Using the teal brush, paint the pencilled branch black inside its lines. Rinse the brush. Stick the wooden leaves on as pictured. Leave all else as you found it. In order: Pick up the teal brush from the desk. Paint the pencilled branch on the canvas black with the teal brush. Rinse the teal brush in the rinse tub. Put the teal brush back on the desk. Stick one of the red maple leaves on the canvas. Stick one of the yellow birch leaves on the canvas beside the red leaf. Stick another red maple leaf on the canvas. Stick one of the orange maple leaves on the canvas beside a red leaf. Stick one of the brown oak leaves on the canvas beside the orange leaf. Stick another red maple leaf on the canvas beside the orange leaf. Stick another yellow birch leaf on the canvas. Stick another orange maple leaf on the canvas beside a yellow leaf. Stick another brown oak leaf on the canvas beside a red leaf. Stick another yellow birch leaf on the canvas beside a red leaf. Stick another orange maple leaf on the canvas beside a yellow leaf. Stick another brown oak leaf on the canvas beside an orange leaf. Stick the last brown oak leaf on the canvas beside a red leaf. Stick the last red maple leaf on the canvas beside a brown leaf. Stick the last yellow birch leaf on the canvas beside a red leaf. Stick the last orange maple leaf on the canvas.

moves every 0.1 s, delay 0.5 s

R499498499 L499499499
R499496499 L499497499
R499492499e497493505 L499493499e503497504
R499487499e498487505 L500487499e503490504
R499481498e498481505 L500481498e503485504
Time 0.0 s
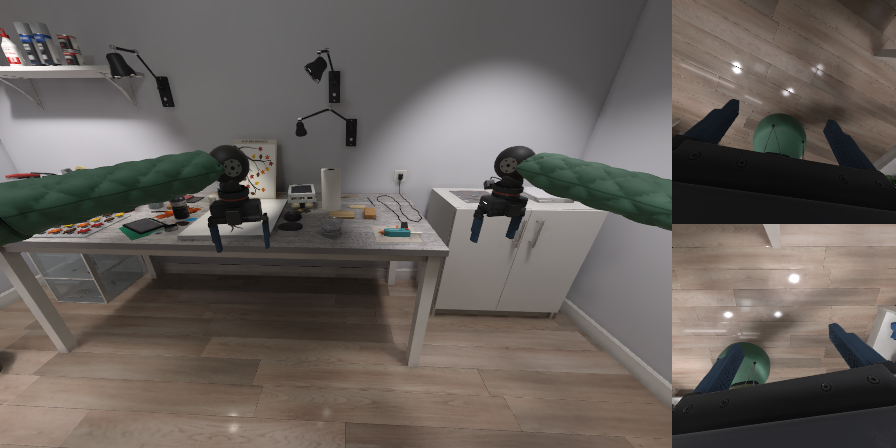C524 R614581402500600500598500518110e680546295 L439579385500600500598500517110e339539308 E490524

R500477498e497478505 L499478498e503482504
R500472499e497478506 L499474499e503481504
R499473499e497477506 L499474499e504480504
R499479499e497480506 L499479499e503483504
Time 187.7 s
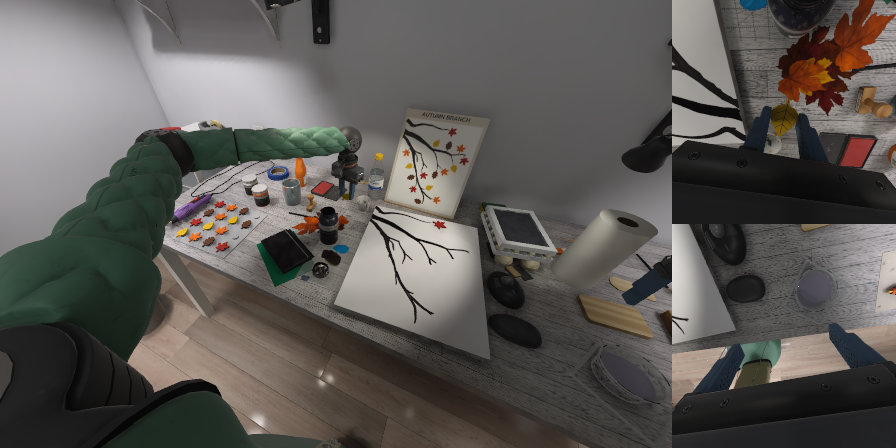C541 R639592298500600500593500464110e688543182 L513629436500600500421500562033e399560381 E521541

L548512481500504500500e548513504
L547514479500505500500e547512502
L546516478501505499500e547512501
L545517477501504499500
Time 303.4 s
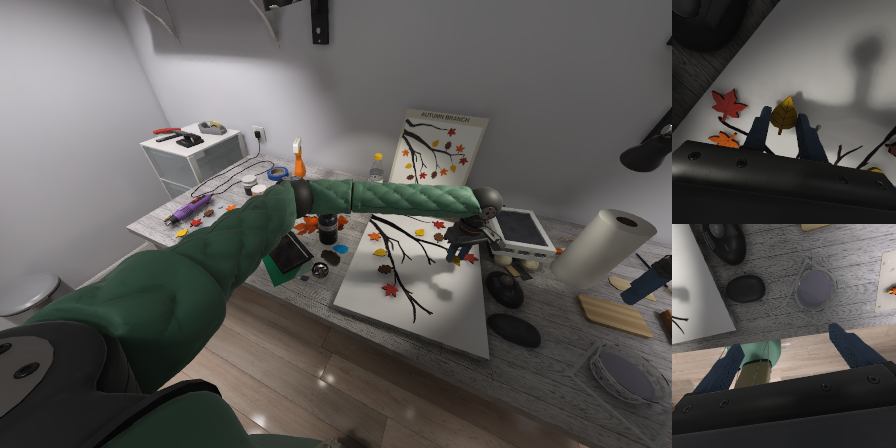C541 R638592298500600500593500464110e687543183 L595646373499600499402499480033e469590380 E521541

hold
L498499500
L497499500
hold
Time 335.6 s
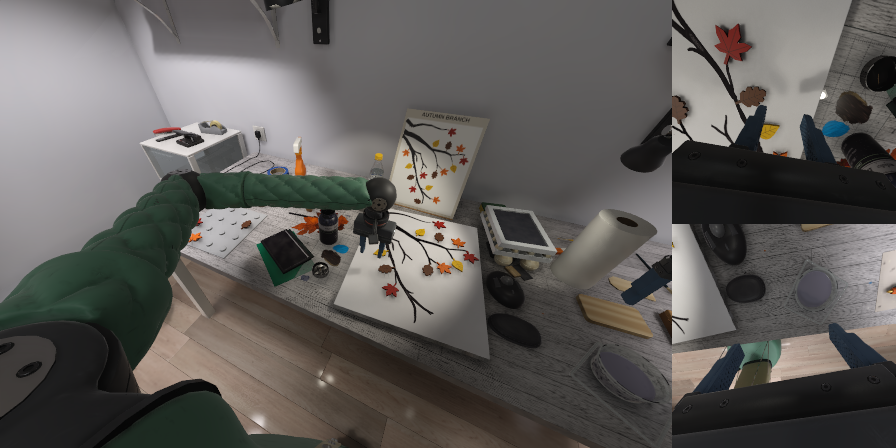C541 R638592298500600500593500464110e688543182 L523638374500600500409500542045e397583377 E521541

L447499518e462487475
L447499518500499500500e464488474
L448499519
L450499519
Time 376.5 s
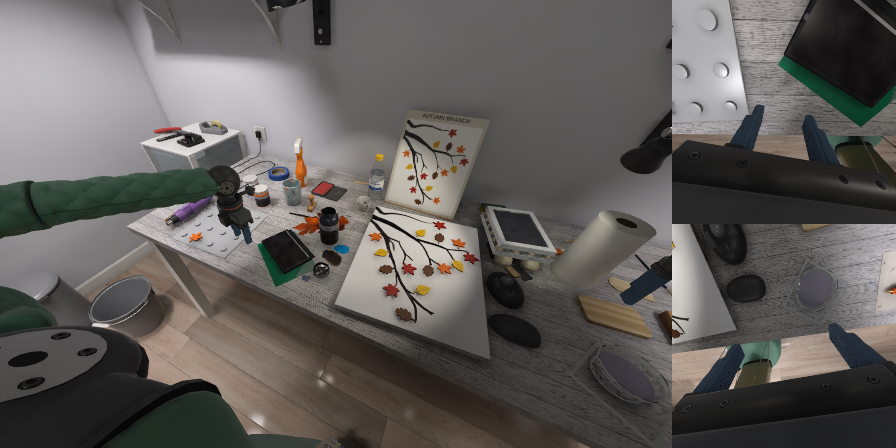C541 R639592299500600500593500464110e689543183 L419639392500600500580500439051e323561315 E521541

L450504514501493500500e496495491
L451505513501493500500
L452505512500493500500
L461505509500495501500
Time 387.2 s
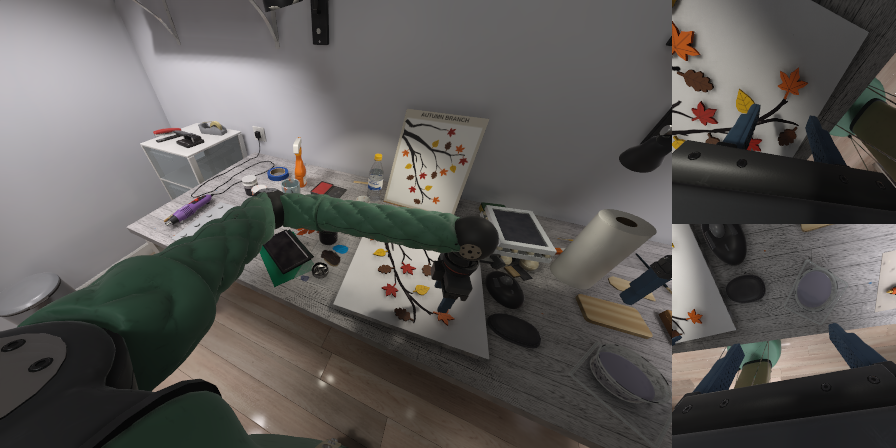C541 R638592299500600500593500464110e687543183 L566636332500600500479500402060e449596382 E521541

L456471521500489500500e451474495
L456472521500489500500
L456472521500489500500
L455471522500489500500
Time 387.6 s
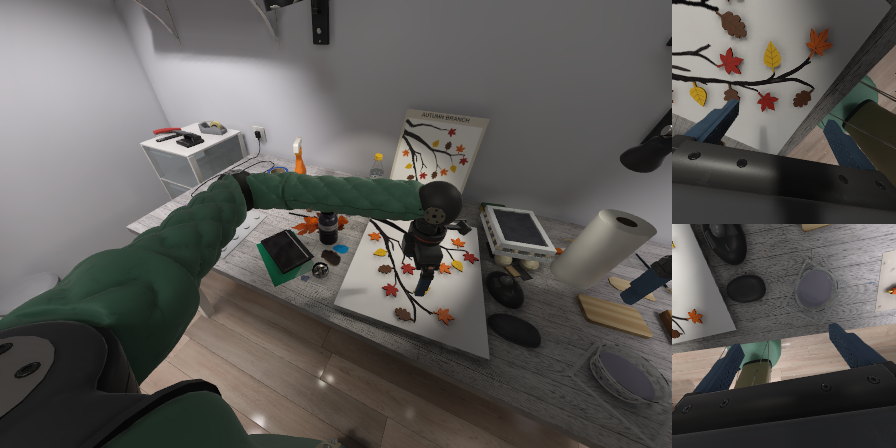C541 R638592299500600500593500464110e688543183 L546621342501600500496500400110e429586384 E521541

L455472521500489501500
L456472521500489501500
L456472521500489500500
L458474520500489500500
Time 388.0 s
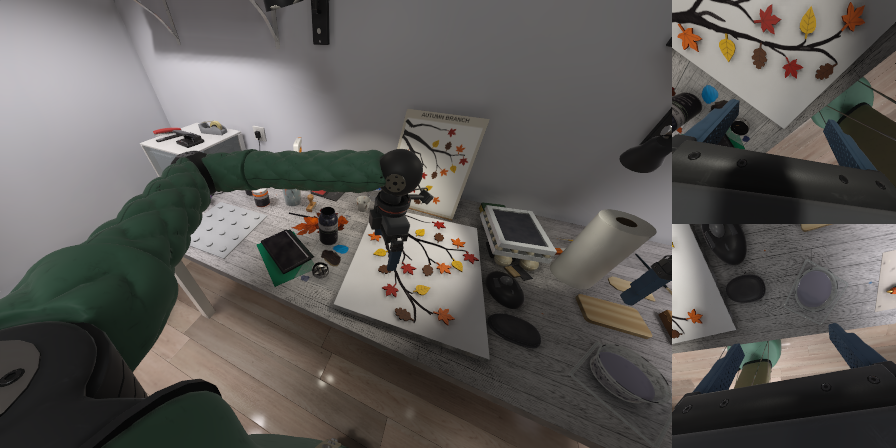C541 R638592299500600500593500464110e688543183 L527609352500600500513500401110e406573382 E521541

L465479516500491501500e472487485
L475484511500494501500
L487491506500497500500
hold
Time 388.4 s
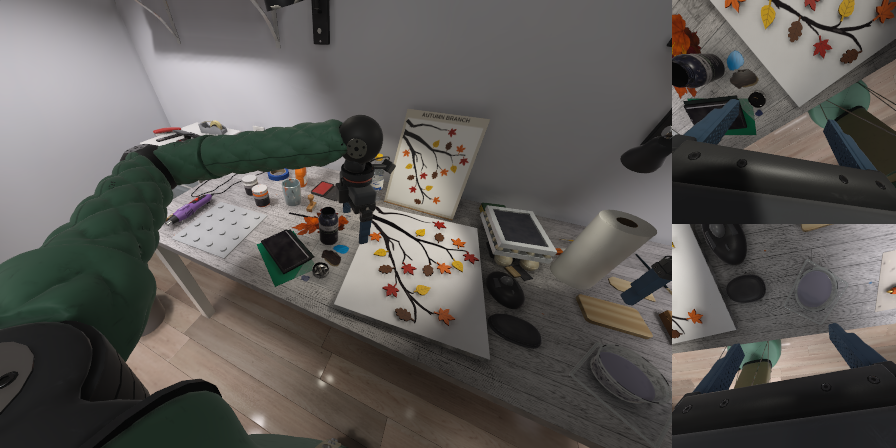C541 R639592299500600500593500464110e688543182 L509597362500600500530500405110e386566375 E521541

hold
L499499499
hold
hold
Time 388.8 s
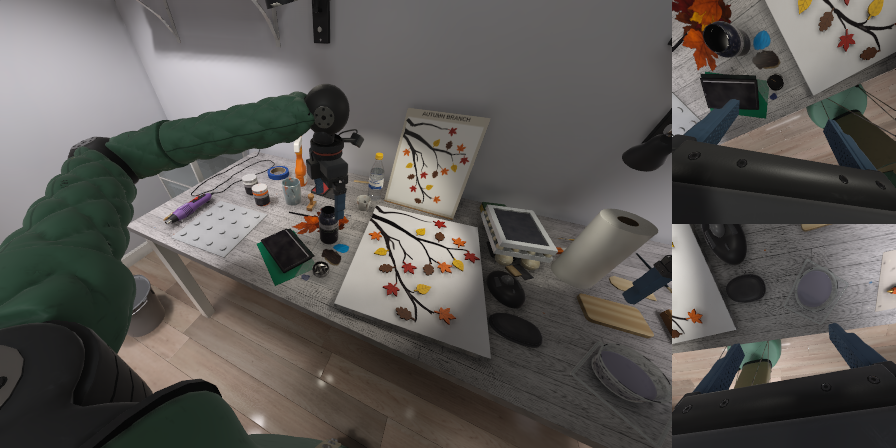C541 R639591299500600500593500464110e689543183 L494586369500600500543500409110e371559368 E521541

L498499499
L497499499
hold
L498499500
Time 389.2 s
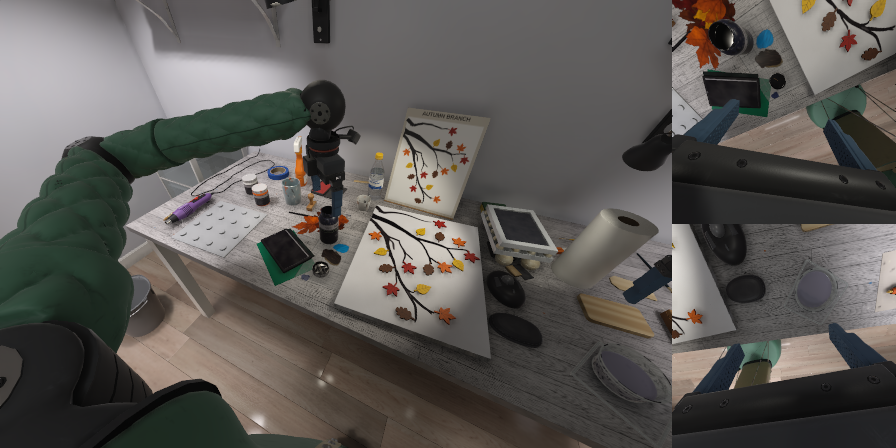C541 R639591299500600500593500464110e688543183 L493586370500600500543500410110e370559367 E521541

hold
hold
hold
hold
hold
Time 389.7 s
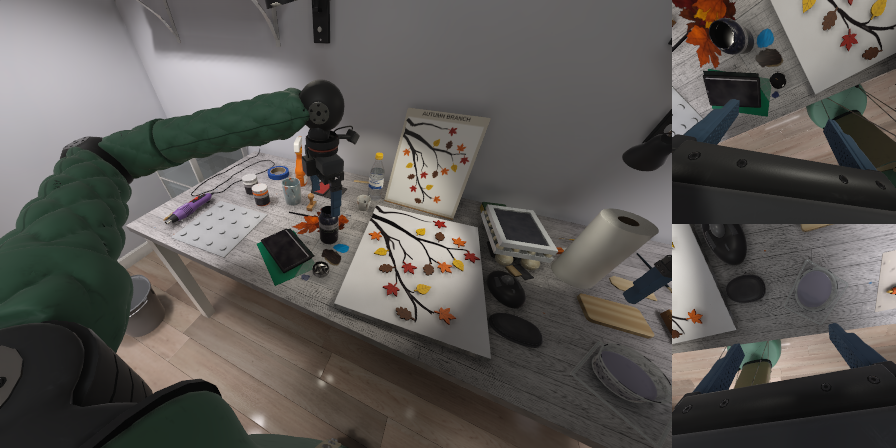C541 R639591299500600500593500464110e688543183 L493586370500600500543500410110e370559367 E521541

hold
hold
hold
hold
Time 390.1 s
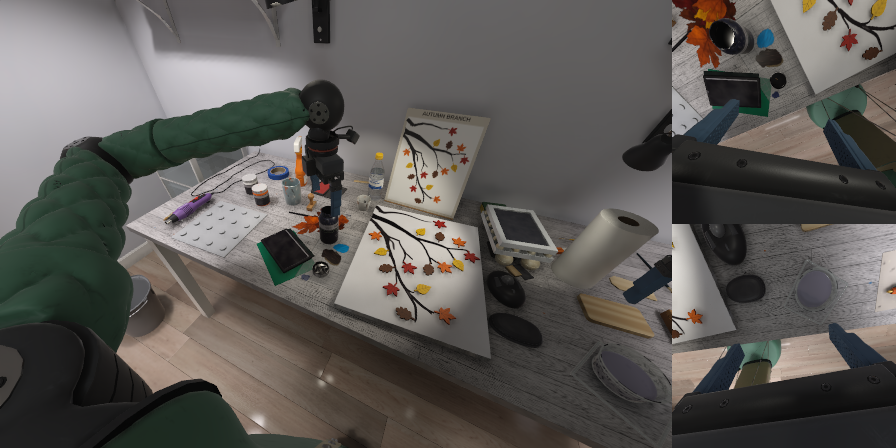C541 R639591299500600500593500464110e688543183 L492586370500600500543500410110e370559367 E521541

hold
hold
hold
hold
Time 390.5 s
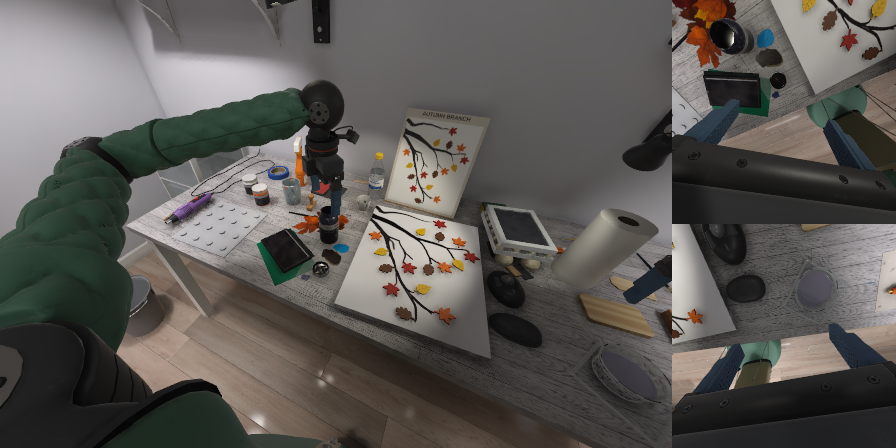C541 R639591299500600500593500464110e688543183 L492586370500600500543500410110e370559367 E521541

done
